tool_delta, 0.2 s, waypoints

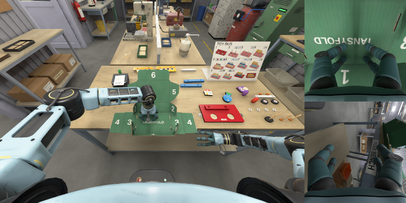R 301 672 220, -92 37 13, -36 -93 5, 98, tips 19 -57 131, 19 58 132, -19 58 132, -19 -57 131. L -23 576 325, 0 100 0, -100 0 0, 40, tips 19 30 131, 19 -26 131, -19 -31 131, -19 29 131. Base. Head 0 52. Camera 1443, 0 78 62, 100 0 0

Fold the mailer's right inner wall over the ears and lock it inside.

R504515522500500500482t500511499i500490499m500490499r500511499 L500502508500500500498t500497500i500500500m500505500r500500500 B500500500 E500500
